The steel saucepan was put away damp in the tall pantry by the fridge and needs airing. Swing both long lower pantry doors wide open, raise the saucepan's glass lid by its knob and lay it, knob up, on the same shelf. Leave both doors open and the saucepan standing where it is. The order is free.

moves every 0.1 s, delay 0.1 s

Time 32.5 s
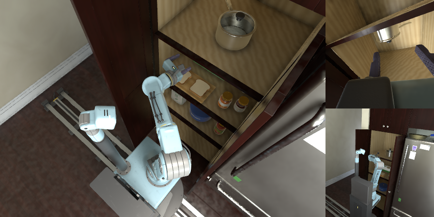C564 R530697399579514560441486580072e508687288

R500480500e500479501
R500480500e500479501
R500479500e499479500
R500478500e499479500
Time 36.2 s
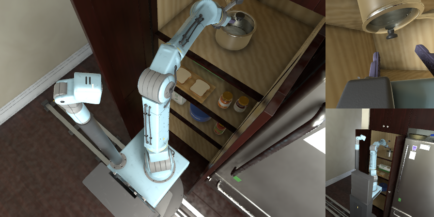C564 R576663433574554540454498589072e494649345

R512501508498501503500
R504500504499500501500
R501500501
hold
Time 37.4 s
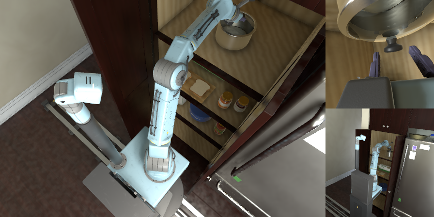C564 R591672444572559537455500589060e505658360

R509507506500500500487
R502503505
R498500505
R498500503
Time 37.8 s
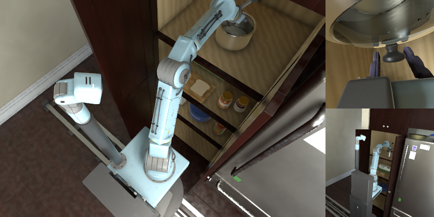C564 R594675447572559537455500589047e508661364

hold
R500500500500500500460
R500500500500500500460
R500500500500500500460
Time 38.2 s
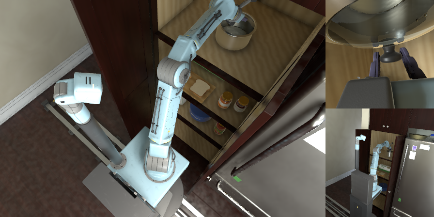C564 R594675447572559537454500589041e508661365

hold
hold
R500496500
R500491499
R500484499
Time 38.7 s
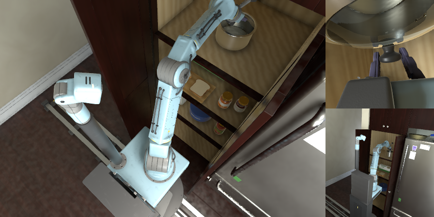C564 R594674447572559537454500589040e508661365

R500480499
R500482500
R500487500
R499493500
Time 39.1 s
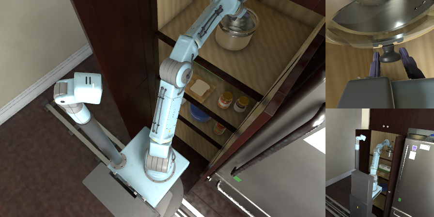C564 R594668447572559537454500589040e511662366

hold
hold
R500499500
R500499500501500500500
hold
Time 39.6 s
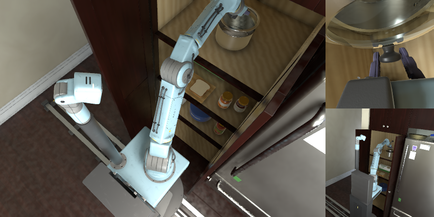C564 R594666447572559537454500589040e511663366

hold
R493499501500499500500
R486499504500497500500
R473499507500495500500
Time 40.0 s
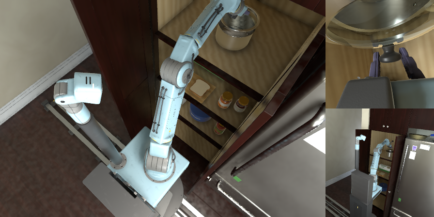C564 R593666448572559537454500589040e511662366

R464499510500494500500
R455499513500492500500e476492493
R453499514500492500500
R452500514500492501500
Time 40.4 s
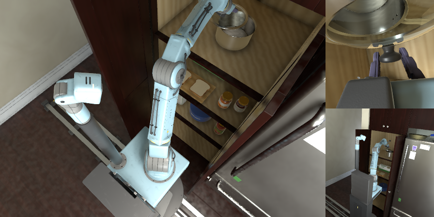C564 R578666452568558544446500584040e503659363

R452500513501491501500
R453500513501491500500
R454502513500492500500
R461511512500493500500
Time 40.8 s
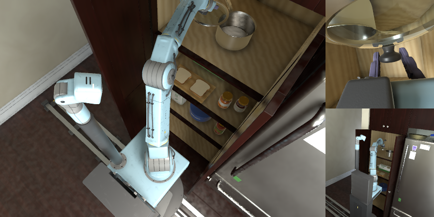C564 R558666458562558553435500576040e494656359

R469521509500495500500
R480531505500497500500
R489537503500498500500
R495539501e490500499
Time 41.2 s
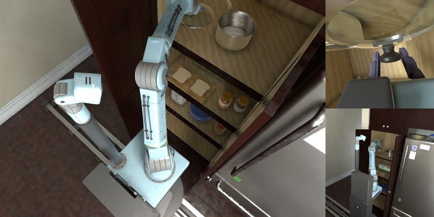C564 R544675463558558557430500571040e489655357

R497536500e491501502
R498531499e494502502
R500525499e496502503
R500516499e497502502
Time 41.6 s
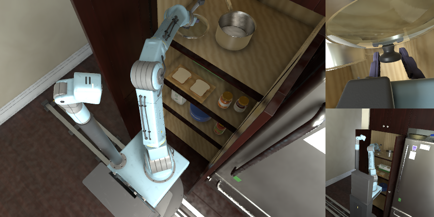C564 R543691463557558557429500571040e485655357

R500510500e498501502
R500506500e499500501
R500503500e499500500
hold
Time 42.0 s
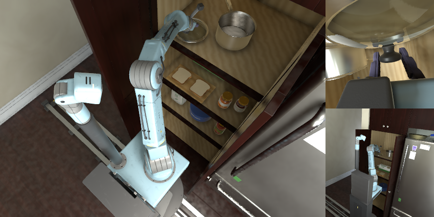C564 R543696463557558557429500571040e484656358

hold
hold
R500501499500500501520
R501501499500500501525
R502501498
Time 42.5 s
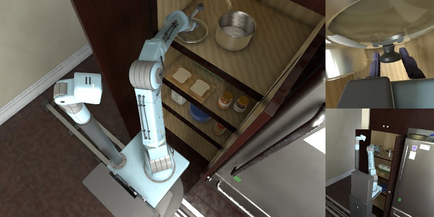C564 R543696463557559557429500571043e484656358

R502500497500500500517
R499496495
R494490492
R486482486
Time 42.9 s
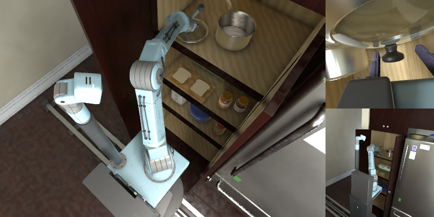C564 R543696462557559558429500571072e484655357

R481475480
R478472476
R478473473
R477477467
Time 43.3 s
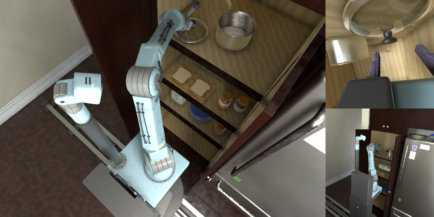C564 R536686454557559558429499570072e483650346

R477483461
R478488458
R481492460
R486495469
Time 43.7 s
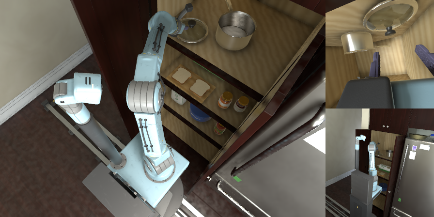C564 R526678438557559558429499570072e486644327

R491497479499500499500
R496499491
R498500498500500500500
hold
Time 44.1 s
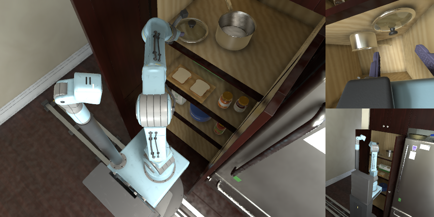C564 R521676428557558558429500570072e492642317

R500500500
hold
hold
hold
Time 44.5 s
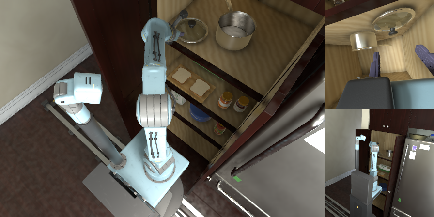C564 R521676428557558558429500570072e492642317

hold
hold
hold
hold
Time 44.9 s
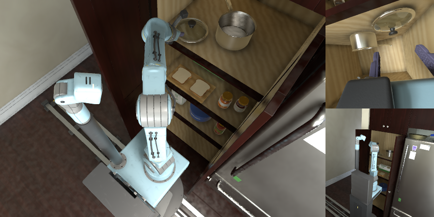C564 R521676428557558558429500570072e492642317

done
